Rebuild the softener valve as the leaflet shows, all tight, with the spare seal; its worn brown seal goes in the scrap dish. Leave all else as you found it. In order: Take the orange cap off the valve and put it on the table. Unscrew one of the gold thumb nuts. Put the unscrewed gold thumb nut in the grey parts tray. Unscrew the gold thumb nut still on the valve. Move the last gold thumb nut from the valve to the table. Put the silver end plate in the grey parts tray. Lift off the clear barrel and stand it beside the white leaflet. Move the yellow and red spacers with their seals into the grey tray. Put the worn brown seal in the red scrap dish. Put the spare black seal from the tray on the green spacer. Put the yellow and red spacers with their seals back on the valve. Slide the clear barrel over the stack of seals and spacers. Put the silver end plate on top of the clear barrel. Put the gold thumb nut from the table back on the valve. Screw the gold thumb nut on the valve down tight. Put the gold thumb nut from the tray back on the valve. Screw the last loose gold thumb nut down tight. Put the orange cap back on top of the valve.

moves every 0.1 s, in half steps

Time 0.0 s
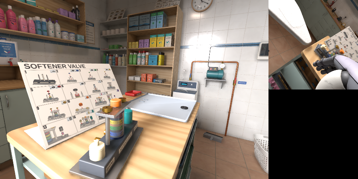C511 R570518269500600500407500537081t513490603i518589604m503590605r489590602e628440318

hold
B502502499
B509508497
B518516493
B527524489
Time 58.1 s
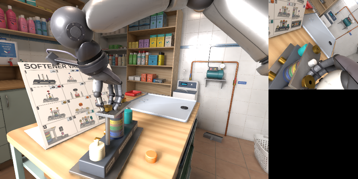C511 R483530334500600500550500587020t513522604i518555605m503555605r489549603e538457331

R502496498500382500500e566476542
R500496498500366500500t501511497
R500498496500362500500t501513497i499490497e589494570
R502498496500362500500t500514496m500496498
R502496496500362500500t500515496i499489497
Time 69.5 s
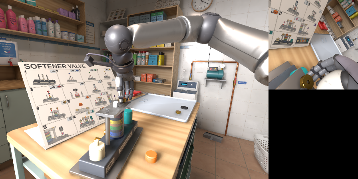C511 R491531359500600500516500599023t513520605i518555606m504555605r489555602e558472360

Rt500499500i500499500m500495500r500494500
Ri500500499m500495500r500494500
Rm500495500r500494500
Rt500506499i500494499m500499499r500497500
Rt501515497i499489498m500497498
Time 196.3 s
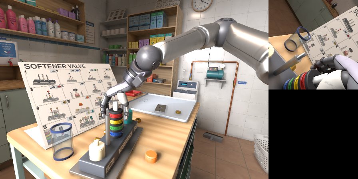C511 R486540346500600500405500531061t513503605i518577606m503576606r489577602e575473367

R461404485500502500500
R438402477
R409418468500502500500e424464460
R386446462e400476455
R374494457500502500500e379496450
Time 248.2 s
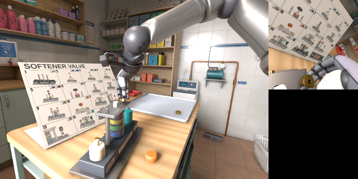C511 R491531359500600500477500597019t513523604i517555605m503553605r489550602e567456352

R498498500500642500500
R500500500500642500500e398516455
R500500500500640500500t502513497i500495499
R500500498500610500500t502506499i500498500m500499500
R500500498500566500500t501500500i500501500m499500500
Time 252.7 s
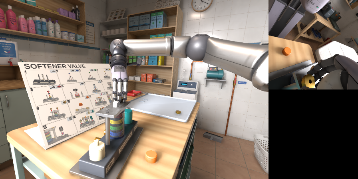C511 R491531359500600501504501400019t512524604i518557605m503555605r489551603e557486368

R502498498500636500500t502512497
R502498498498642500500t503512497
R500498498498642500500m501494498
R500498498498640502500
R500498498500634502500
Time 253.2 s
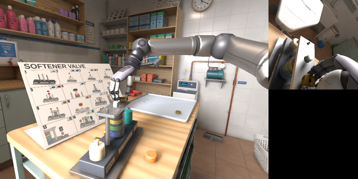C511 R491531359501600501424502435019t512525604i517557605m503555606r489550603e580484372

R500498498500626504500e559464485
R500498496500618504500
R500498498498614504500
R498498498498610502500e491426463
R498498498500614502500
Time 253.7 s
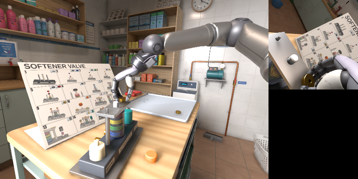C511 R491531359501600500402501521019t513524604i517557605m503554605r489550603e587473367

R498498498500622500500e443418447
R498498500500632502500t501510497i500492498m500496498
R498498500500638502500t501512496i500491497m500495498
R498498500502640502500i500491498e389444427
R498498500502642500500i499492498m500497499
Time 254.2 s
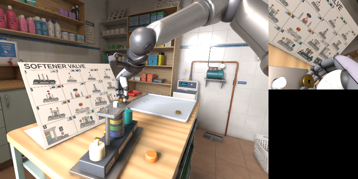C511 R491531359500600499460501592019t513523604i518555605m503553605r489550603e571457354

R498498500502642500500t501514496i499493498e384484436
R500498500502642500500
R500500500500642500500e398516455
R500500500500638500500t502512497i500495499
R500500500500606500500t501505499i500498500m500499500
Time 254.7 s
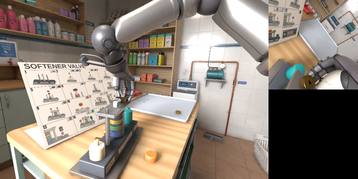C511 R491531359500600500555500583019t511522604i518555605m503553605r489550603e549457343

R500498500500562500500t501499500i500501500m500501500
Rt501498500i500502500m500502500r500502500e488512501
Rt502497500i500503500m500503500r500504500
Rt502496500i500504500m500504500r500505500
Rt502494500i500505500m500508500r500510500
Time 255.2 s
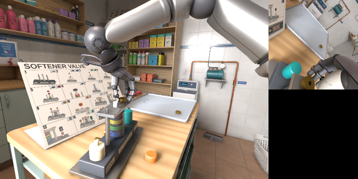C511 R491531359500600500569500572027t512518604i518559605m503557605r489554603e544459342

Rt501496500i500505500r500510500
Rt500498500r500509500
hold
R502500498500496500500t500501500m501501500
R502500498500466500500
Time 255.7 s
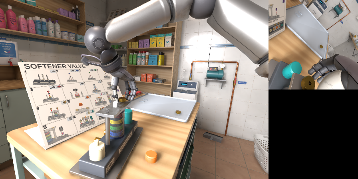C511 R491531359500600500568500573035t512515604i518563605m503563605r489564603e544459342

R500498498500424500500e545478514
R500498498500390502500
R502496496500374502500e588478536
R502498496500368500500
R501498494500368500500e603504557
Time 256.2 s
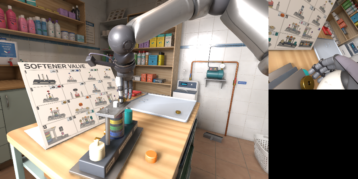C511 R491531359500600500497500600035t512516604i518563605m504563605r489564603e558455347

R500498496500366500500
R502498496500368500500
R502498496500368502500e606556569
R502498496500368502500
R500500496500370502500
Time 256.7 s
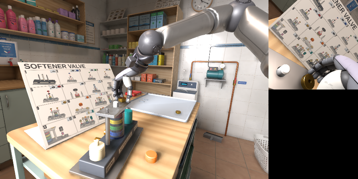C511 R491531359501600499417501555035t512516604i518563605m504563605r489564603e579463360

R500500498502374502500e561590557
R500500498502376502500
R500498502502378502500e516590545
R500498502500376502500
R500498502500374502500
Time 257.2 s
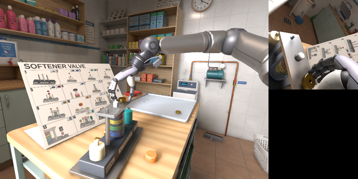C511 R491531359501600500404501471035t512516604i518563605m504563605r489564603e587480370

R500498498500370502500
R500498496500366502500
R498498496500364502500
R498498496498364500500e391514490
R498498498498366500500t500505500i500496500m500495500r500494500
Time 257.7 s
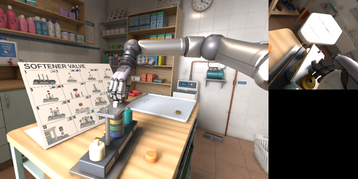C511 R491531359500600501467501405035t512516604i518563605m504563605r489564603e571485372

R500498498498366500500
R500498496500386500500i500496500m500495500r500494500
R500498496500424500500t500504500i500496500m500495500r500494500
Rt500503500i500495500m500495500r500494500
Rt500503500i500498500m500495500r500494500
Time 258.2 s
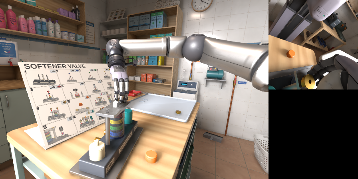C511 R491531359500600499528499404022t513522604i518558606m504556606r489554603e554486367

Rt500504500i500501500m500501500r500494499
Rt500502499i500497499m500499499r500498499
R502500500502506500500t501507498i500494498m500497498
R502500498502542500500t501511497i499490498m500494498
R502498498502584500500t501512497e575500528
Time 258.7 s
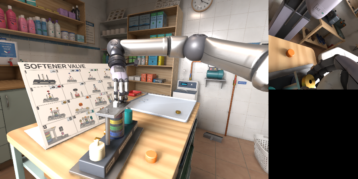C511 R491531359500600500518500402020t512524604i518557605m503556605r489551602e555486367

R502498498500620500500
R502498498500636502500t502511497
R500500498498642502500t503511497
R500500498498642502500
R500498498498640502500e598486499
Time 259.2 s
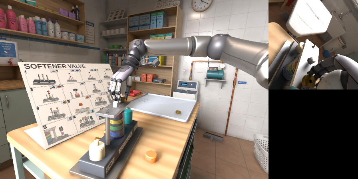C511 R491531359501600501430501429019t512525604i518557606m503556605r489551602e577484372

R500498498498636502500
R498498498498628502500
R498498498498618502500e530446475
R498498498500612502500
R498498498500610502500e489426463
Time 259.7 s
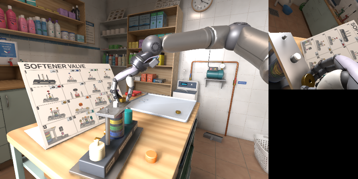C511 R491531359501600500400501508019t513524604i518557606m503555605r489551602e587476368

R498498498500614502500
R498498500500622502500
R498498500502632502500e418420437
R498498500502638502500
R498498500502640502500
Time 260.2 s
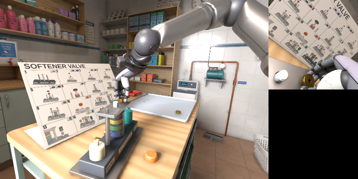C511 R491531359500600500444501583019t513524604i518556605m503554605r489551602e575459357

R498498502502642502500e385464430
R498498500500642500500
R498500500500642500500t500513496m500499500e391504445
R500500500500642500500i500494498
R500500500500638500500t502512497i500495498m501500500e411530468
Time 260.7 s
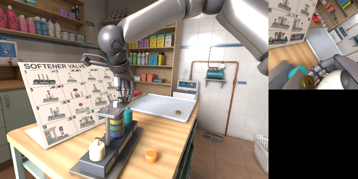C511 R491531359500600500540500592019t510522604i518554605m503553605r489551602e552456344

R500500500500602500500t502504500i500499500m500499500
Rt502499500i500501500m500500499r500501500
Rt502498500i500502500m500501499r500502500
Rt502497500i500504500m500503500r500504500
Rt502497500i500505500m500505500r500505500
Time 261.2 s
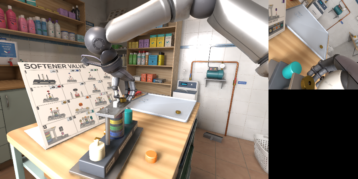C511 R491531359500600501569500572025t511519604i518558605m503556604r489554602e544459342

Rt502495500i500506500m500507501r500510500
Rm500506501
Rt501498500i500503500
Rm500502500r500503500
R500498498500496500500
R500498498500464500500m500501500
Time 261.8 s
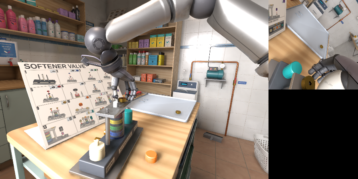C511 R491531359500600500569500573035t512515604i518563605m503562605r489563602e544459342

R500498498500422500500e548478516
R502498496500388500500
R502496496500372500500e590480538
R502498496500368500500
R502498496500366500500e606506559
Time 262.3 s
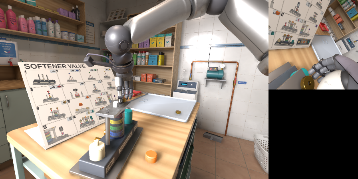C511 R491531359500600500504500600035t513515604i518563605m503563605r489564602e558455347

R502498496500366500500
R502498496500368500500
R502500496500368502500e606558569
R502498496500368502500
R500498498500370502500e582584563
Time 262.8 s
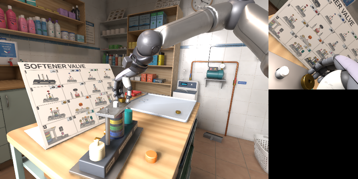C511 R491531359501600499421501561035t513515604i518563605m503563605r489564602e580463360

R500498498500374502500e559592557
R500500498502378502500
R500500500502380502500
R500498500502376502500
R500498500500372500500
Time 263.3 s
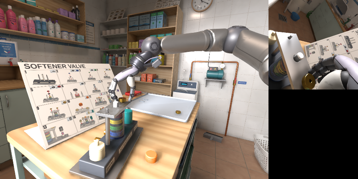C511 R491531359501600500402501478035t513515604i518563605m503563605r489564602e587479370

R500498500500368500500e439542517
R500498498498366502500
R498498496498364502500
R498498496498364502500
R498498496498366502500t500505500i500496500m500495500r500495500
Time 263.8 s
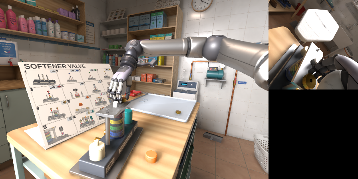C511 R492531359500600501460501408035t513515604i518563605m503563605r489564602e571485372

R500498496500366500500
R500498496500390500500i500496500m500495500e405512472
R502498498500430500500t500504500i500496500m500495500r500496500
R502498498500468500500t500504500i500496500m500495500r500496500
Ri500496500m500495500r500496500
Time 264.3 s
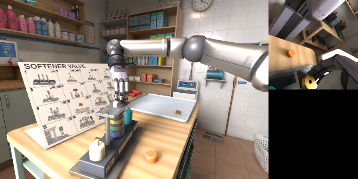C511 R491531359499600499527499404023t513521604i518558605m503556606r489557602e554487367

Rt500504500i500501500m500500499r500496500
Rt500502500i500499500m500498499r500495500
Rt500507498i500495499m500497499
Rt501511497i500491498m500494499
Rt501513496m501494498
Rt501508498i499494498m501495498
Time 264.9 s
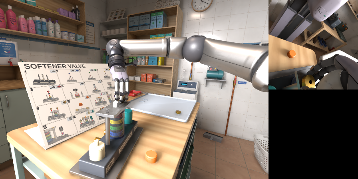C511 R491531359500600500528500404020t513524604i518557605m503556606r489551602e554487367

Rt501509497
Rt501510497i499493498
Rt501512497i500492498m500494498
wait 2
R502500498502544500500t502516495i499490497m501493498
R502500498502588500500i499489497
R502498498500624500500t502518494i499488497m501492497r500499500
R502498500498636500500
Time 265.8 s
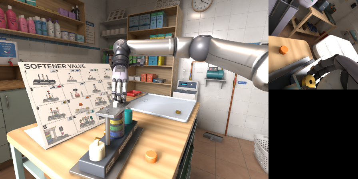C511 R491531359500600501491501400019t512525604i518556605m503556606r489551602e563486370

R500498498498640500500
R500498498500640502500e611490508
R500500498500638502500
R498500498498634502500
R498498500498624502500e555462483
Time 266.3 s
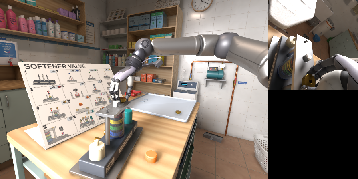C511 R491531359501600501412502452018t513525604i519557606m503556605r489550602e584483371

R498498500498618502500
R498498500500612502500e509436469
R498498498500612502500
R498498498502616502500i498486496e466418455
R498498500500622502500
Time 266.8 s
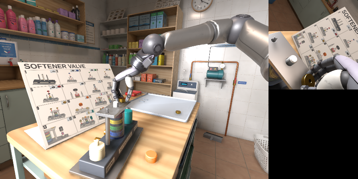C511 R491531359501600500405501531018t513525604i518557606m503555605r489550602e585469365

R498498500502630502500t501515495i499488496m500494498
R498498502502636502500t501517494i499487496m500493498e402430430
R498498502502640502500
R498498502500642502500
R500498502500640500500e386484436
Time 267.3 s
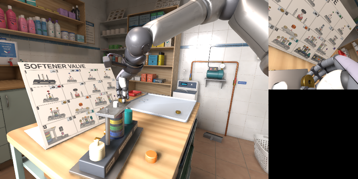C511 R491531359500600500470500596018t513523604i517555605m503553605r489550602e566456351

R500498502500640500500t502520494i500490497m501496499
R502498500500640500500e400518457
R502498500500634500500
R502500498500596500500t508521493i499493497m500496498
R502500498500554498500
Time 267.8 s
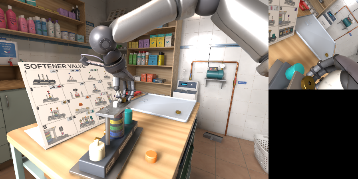C511 R491531359500600501559500581018t506523604i518552605m504554606r489550602e547458342

Rt512521494m500495498
R502498500498506500500
R502498498500500500500t513520494m500494498
hold
Rt514521494
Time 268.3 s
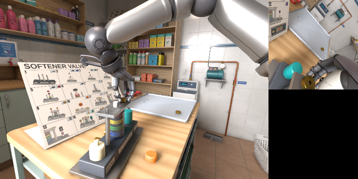C511 R491531359500600502565498576018t507523604i518553604m503554606r489550602e545458341

hold
Rt514521493i498492498
Rt512517495i499493498m500495498
Rt504506499i500497499m500498499
Rt499499500i501500500m500501500r500501500
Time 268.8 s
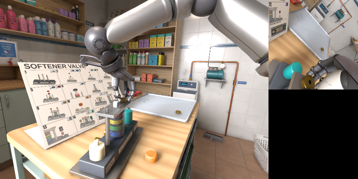C511 R491531359500600502565498576019t508523604i518554605m503554606r489550602e545458341

Rt499498500i500502500m500502500r500502500
Rt500497500i500503500m500504500r500504500
Rt501497500i500505500m500505500r500505500
R500500498t504495500i500505500m500506500r500510500
Rt505496500i499504500
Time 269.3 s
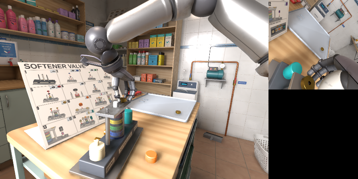C511 R491531359500600501565499576029t508518604i519559605m503560606r489556602e545458341

Rt504498500
Rt503500500
R500498498
R500486498498500500500r500501500
R502472500496498500500t500497500i500504500m500503499r500504500
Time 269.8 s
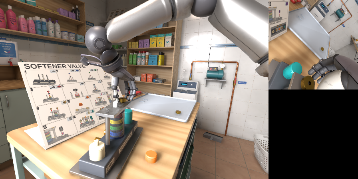C511 R491530359500600501565499576033t512516604i518561605m503562606r489562602e545458341

R506448503496492500500
R515430509498484502500t500497500i500504501m500503500
R528428522500468500500e566470514
R545438534500452500500e591472528
R561462551500432500500e618482546
